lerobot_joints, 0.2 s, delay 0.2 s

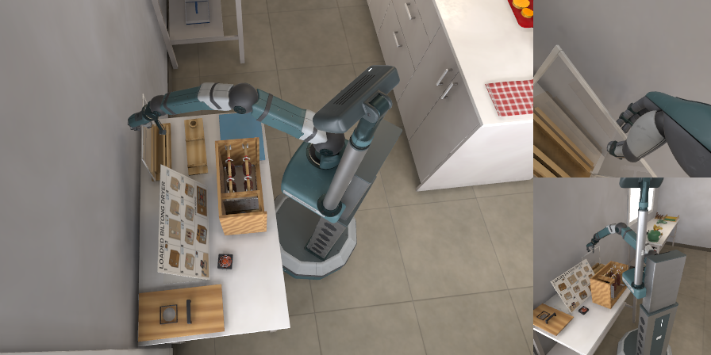R joints -20 58 64 18 -24, 768 264 1018, 19 -19 -96, 77 64 3, 26, tips 15 26 124, 21 67 125, 4 67 125. Torso joints 736. Base. Camera -113 692 2426, 21 -34 -92, -84 -55 1
{"j1.pos": -20.4, "j2.pos": 57.6, "j3.pos": 63.6, "j4.pos": 17.6, "j5.pos": -24.2, "grip.pos": 27, "thumb_x.pos": 14.8, "thumb_y.pos": 26.1, "thumb_z.pos": 124.3, "index_x.pos": 21.2, "index_y.pos": 67.3, "index_z.pos": 125.0, "middle_x.pos": 4.0, "middle_y.pos": 67.3, "middle_z.pos": 125.3, "t1.pos": 736.2, "forward.pos": 0.0, "left.pos": 0.0, "turn_left.pos": 0.0}

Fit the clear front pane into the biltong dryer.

{"j1.pos": -20.4, "j2.pos": 57.6, "j3.pos": 63.5, "j4.pos": 17.6, "j5.pos": -24.2, "grip.pos": 16, "thumb_x.pos": 14.8, "thumb_y.pos": 32.5, "thumb_z.pos": 124.4, "index_x.pos": 21.2, "index_y.pos": 61.7, "index_z.pos": 125.1, "middle_x.pos": 4.0, "middle_y.pos": 60.2, "middle_z.pos": 125.3, "t1.pos": 736.2, "forward.pos": 0.0, "left.pos": 0.0, "turn_left.pos": 0.0}
